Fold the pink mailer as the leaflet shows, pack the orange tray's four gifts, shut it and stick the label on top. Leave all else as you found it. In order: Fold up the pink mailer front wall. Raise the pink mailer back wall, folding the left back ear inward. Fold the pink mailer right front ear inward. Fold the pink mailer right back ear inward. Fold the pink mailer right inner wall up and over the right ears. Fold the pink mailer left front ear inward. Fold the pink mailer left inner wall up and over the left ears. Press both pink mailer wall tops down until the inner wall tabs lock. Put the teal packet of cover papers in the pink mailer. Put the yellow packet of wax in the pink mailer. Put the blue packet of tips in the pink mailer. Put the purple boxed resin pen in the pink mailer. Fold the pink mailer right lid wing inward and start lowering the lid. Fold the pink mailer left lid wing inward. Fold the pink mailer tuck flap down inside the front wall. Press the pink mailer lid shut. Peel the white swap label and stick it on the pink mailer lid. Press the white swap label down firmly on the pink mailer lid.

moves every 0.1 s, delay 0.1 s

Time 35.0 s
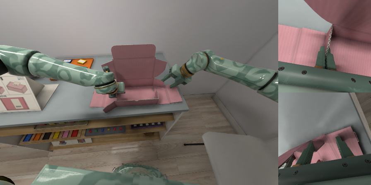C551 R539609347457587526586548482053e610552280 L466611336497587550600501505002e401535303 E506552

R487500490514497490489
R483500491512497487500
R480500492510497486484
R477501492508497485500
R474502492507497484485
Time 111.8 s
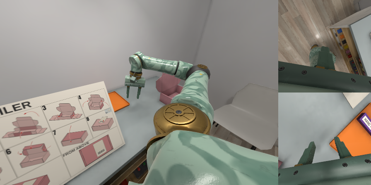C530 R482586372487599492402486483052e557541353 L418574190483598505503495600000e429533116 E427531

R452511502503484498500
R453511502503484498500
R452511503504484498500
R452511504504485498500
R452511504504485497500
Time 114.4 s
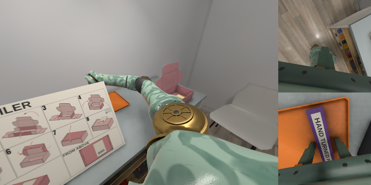C530 R433610374500600500427500432031e504557361 L418574190484598505503495600000e429533117 E427531

R500500500
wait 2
R502484500
R507469499499502500500
R521471497499507501500
R535480494498512501500
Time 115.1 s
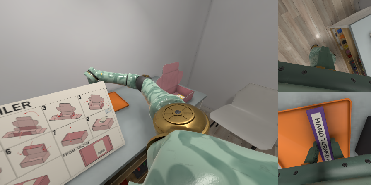C530 R435602374500600500425500434031e509553362 L418574190484599505503495600000e429533117 E427531

R545486494497515501500
R550490493497517501500
R552491492497517500500
R553491493497517500500
R553491494497517501500
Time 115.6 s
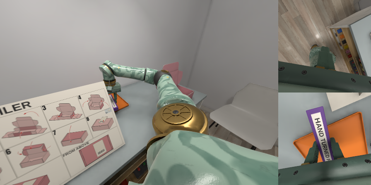C530 R461595371497600496409495459031e537547361 L418574190484599505503495600000e429533116 E427531

R553491495498517501500
R553490496498517500500e551482478
R552490497498516500500e547487475
R552490497499515500500e546489471
R553490497499516500500e542490468
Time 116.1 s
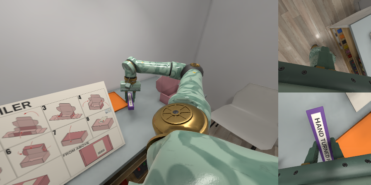C530 R489590369493600495401493490031e565538349 L418574190484599505503495600000e429533116 E427531

R553490498499516500500e540492465
R553491498499516500500e536493463
R551492500499516500500e532494463
R551493504499516500500e526494465
R550494510499516499500e519494470
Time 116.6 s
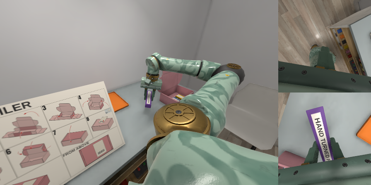C530 R517585369491599496402492520031e584534329 L417574190484599505503495600000e429533117 E427531

R548497515499516498500e513494477
R546499521500517498500e508495484
R545501526500517497500e504495491
R544503529500517496500e500496498
R544504531501518496500
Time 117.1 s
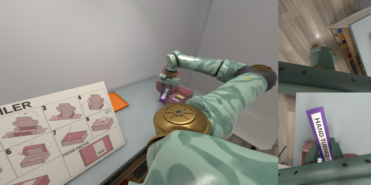C530 R541585378492600497412494547031e588532321 L417574190484598505503495600000e429533117 E427531

R544504531501517497500
R544503532501517497500
R543503532501518496500
R540504529500516496500
R525503518500510497500e493504512
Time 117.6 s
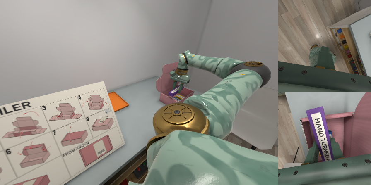C530 R567587396498600499434499576031e584531327 L418574190484598505503495600000e429533116 E427531

R509501507
hold
hold
hold
hold
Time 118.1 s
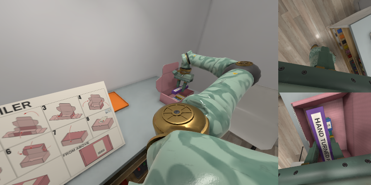C530 R572587399500600499439501579031e584532328 L418574190484598505503495600000e429533117 E427531

hold
R500500501
hold
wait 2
R499510499
R498522499
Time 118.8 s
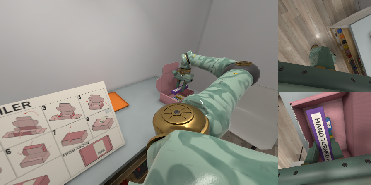C530 R572589399500600499439501579031e584533328 L418574190484598505503495600000e429533117 E427531

R498528500
R499528500
R500522500
R501516500
R501510500
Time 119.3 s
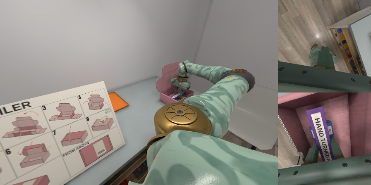C530 R571602399500600499439501579031e585538329 L418574190484598505503495600000e429533116 E427531

R500507500
hold
R501501500501500500513
R501500500
hold
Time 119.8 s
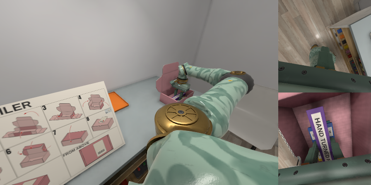C530 R571604400500600500439500579031e585540329 L418574190484598505503495600000e429533117 E427531

hold
hold
hold
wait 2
R500477499e500491499 L499493513502493498500
R500456499500499500500e498479498 L497486526504485496510
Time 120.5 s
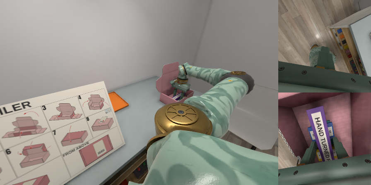C530 R571603399500600500439500579044e585540329 L417574191484599505501495600000e429533117 E427531

R497454498499496501500e497476498 L497484530505483496506
R492460496499493502500 L497483531505483496500
R488469493499489503500 L497483531505483496507
R484478491499485503497 L497484530505483495513
R481483490499483504500 L497484530505483495500
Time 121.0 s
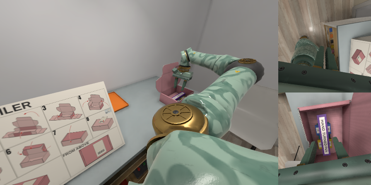C530 R566581397497600499427498568041e584528327 L415564210490599510465487593015e418528134 E427531

R481484489499482505500 L497483530504483495506
R481484489499482505500 L497483530504483495500
R481485489499482505497 L497483530504483495506
R481485489500482505500e500496498 L497484530504482495500
R481484489500482505497e499496498 L497484531504482495506
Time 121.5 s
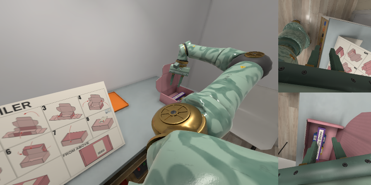C530 R555573391489599495408492539038e584524325 L413555227496599514435486574027e413524151 E427531

R481484489500482505500e498495499 L497484530503483495500
R481485488500482505500 L496483530503484495505
R482485489500483505500 L497483530503483494500
R481484489501483506496 L497483530503483494500e499498530
R481485489501483506500 L497484530503483494500e501496529
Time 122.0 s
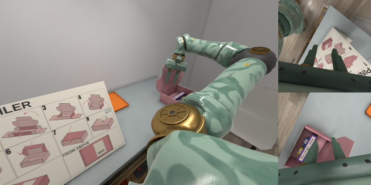C530 R544564385482598491402482506031e583520324 L411546244501598519413492548038e412520167 E427531

R481485489501482506500 L497484531503483494500e503494529
R481484489502482506500 L497483531503483494500
R481485489502483506495 L497485528502484494503
R481485489502483506500 L498491517501491497500
R481486490502483506500 L500497505501497500500
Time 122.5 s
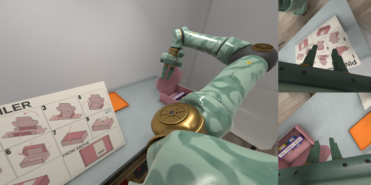C530 R534556379475596487408472472026e582518324 L409538258506597523402501522041e415517181 E427531

R481487490502483506500
R481488490502483506495e497502506
R480490492503482506500e497504508
R480491493503483506497
R481492493503483506500
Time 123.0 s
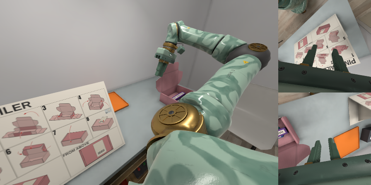C530 R522550374469594482426465443018e580519327 L409538258505597524402500521041e414517181 E427531

R481492493504483507497
R480492493504483507500
R480492493503483506496
R480493493503483506500
R480493493504483506500
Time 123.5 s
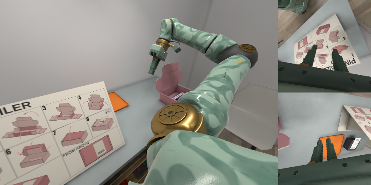C530 R511546371465591478453463420011e576520332 L409538258505597524402500521041e414517181 E427531

R480492493504483507500
R479492492503483507496
R476492490504484507500e490508514
R472493489505484507495
R467493487505484508500
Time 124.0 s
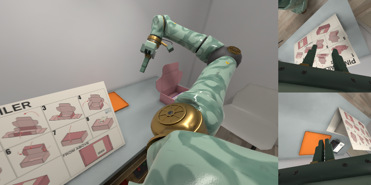C530 R498541366462588473486466407000e571522339 L409538258505597524402500521041e414517181 E427531

R463493484504485509500
R460493482505485509500
R457493481505485509500
R456493481505485510500e469516525
R456493481505485510500e465519525
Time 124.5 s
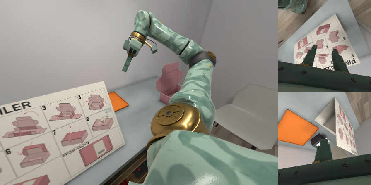C530 R475538356456584469520476405000e558528351 L409538258505597524402500521041e415517181 E427531

R461494483504487509500e465517521
R466494485504489507500
R468494486504490507500e477497508
R464494484504488508500e485476499
R459492481504486509500e485464494
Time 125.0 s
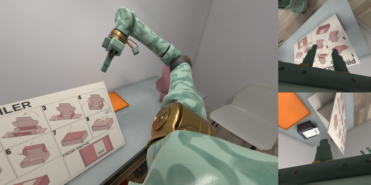C530 R455535347452581465544488411000e543527357 L409538258505597524402500521041e414517181 E427531

R455493479504485510500
R457493481504486510500
R474496488503492507500
R492498496
R500498499
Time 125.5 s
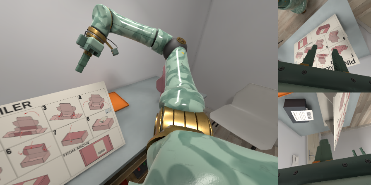C530 R438533340449577461561500421000e534515355 L409538258505597524402500521041e415517181 E427531

hold
R500500500500500500500
R500500500
hold
L500498499
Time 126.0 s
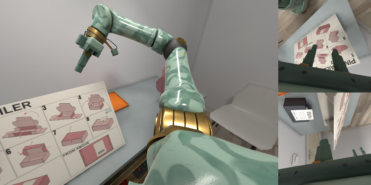C530 R438532340449577461561500421000e534515355 L409538258505597524402500521041e414517181 E427531

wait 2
L501500500
hold
B500499499
B499496496
B497491492
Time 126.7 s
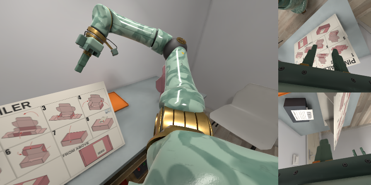C530 R438532340449577461561500421000e534515355 L409538258505597524402500521041e415517182 E427531

B495486488
B493481484
B492477480
B491474476
B489470473
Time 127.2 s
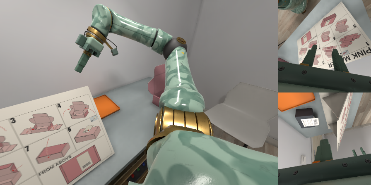C530 R438532340449577461561500421000e534515355 L409538258505597524402500521041e415517181 E427531

B488466470
B487463467
B485460464
B484457462
B484455460
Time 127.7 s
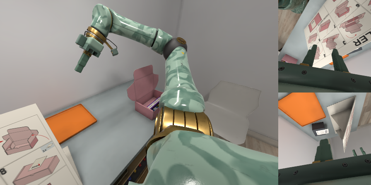C530 R438533340449577461561500421000e534515355 L409538258505597524402500521041e415517181 E427531

B483454458
B482453457
B482451457
B482451457
B482452456
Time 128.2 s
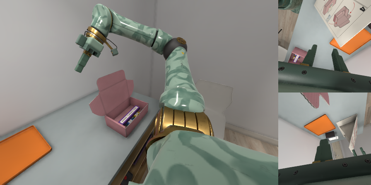C530 R438533340449577461561500421000e534515354 L409538258505597524402500521041e415517181 E427531

R501499499 B482453457
B482453458
B483455460
B484457461
B485459463
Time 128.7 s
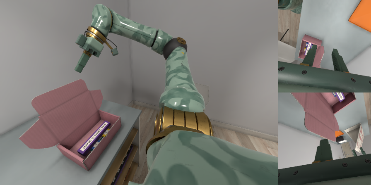C530 R438533340449577461561500421000e534515354 L409538258505597524402500521041e415517181 E427531

B486461466
B487464468
B489468471
B490472475
B492476479
